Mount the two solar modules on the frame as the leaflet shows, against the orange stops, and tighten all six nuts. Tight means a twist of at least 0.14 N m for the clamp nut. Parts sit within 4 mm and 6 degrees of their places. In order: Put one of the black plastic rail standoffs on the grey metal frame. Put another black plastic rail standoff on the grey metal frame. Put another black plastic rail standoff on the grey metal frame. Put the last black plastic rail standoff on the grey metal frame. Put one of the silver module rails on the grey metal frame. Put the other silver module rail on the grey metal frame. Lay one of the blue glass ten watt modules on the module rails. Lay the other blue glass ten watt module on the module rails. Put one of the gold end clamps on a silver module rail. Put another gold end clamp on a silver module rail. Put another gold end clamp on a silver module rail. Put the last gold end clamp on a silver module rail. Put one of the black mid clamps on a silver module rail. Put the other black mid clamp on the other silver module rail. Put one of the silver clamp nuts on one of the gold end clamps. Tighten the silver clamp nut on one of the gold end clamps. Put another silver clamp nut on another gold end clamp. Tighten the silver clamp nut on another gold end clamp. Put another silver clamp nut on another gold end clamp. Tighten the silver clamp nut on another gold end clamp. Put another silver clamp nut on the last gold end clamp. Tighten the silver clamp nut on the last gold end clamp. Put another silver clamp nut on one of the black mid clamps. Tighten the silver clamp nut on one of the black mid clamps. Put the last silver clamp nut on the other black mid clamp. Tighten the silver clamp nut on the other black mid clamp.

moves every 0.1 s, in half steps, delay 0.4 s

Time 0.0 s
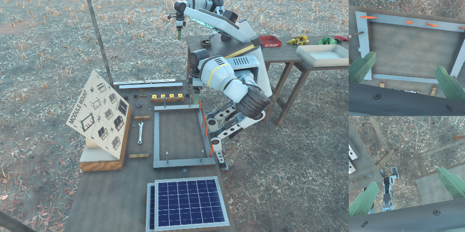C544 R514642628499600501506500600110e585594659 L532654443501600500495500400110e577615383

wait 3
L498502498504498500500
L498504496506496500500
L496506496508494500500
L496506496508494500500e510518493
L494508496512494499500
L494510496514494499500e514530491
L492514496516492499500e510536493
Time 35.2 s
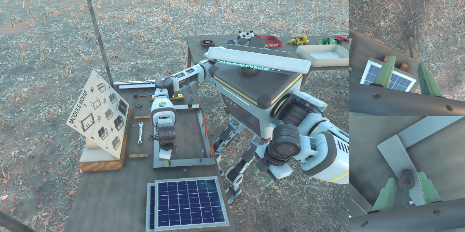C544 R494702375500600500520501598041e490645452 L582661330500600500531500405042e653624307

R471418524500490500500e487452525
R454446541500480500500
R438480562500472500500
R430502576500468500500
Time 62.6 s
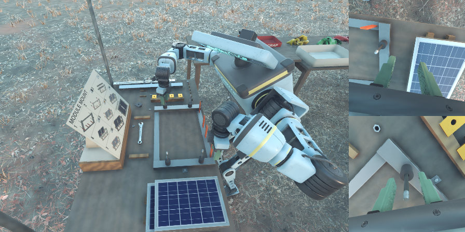C544 R487692485500600499545501589042e511640558 L545661358500600500496500400042e604624311

R476488570489530485500e533496544
R472498576489532485500e535504544
R471504578489530485500e534506540
R473510580489530485500
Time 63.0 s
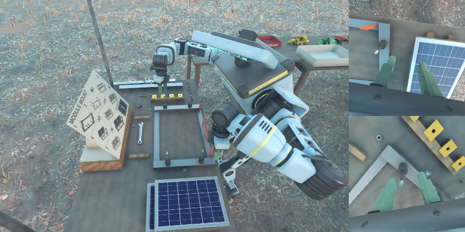C544 R484678492504600495552502585033e514634562 L545661358500600500496500400042e604624311

R471510580487530489500
R471516580485532491500
R469516578484530493500
R469518578484530493500
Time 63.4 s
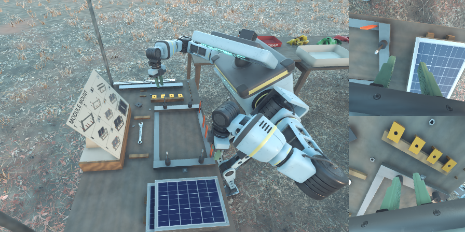C544 R478678508514598485570501571024e521635572 L545661358500600500496500400042e604624311

R467520578484530493500
R467522578484530493500
R467522578484530493500
R467520580484532493500
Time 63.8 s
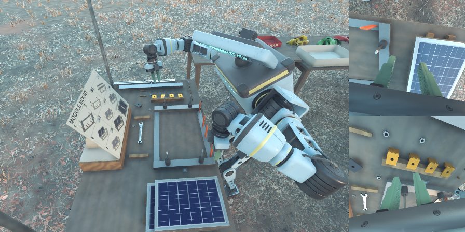C544 R472681525515594470584503554024e529637579 L545661358500600500496500400042e604623311

R467520578484532493500
R467520578484530493500e492504494
R470528572486526493500
R475540558488522495500
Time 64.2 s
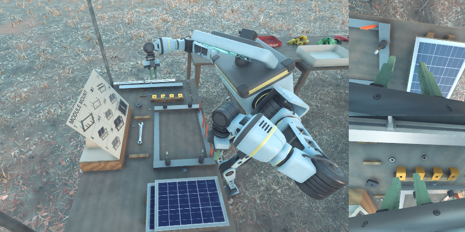C544 R465685542512588455594504533024e533639583 L545661358500600500496500400042e604623311

R484548537492516496500
R493542518
R498528504
hold
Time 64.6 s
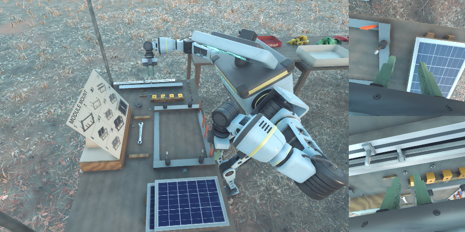C544 R458690558506582443599501512024e532641582 L545661358500600500496500400042e604624311

hold
R500500500
hold
R500508494
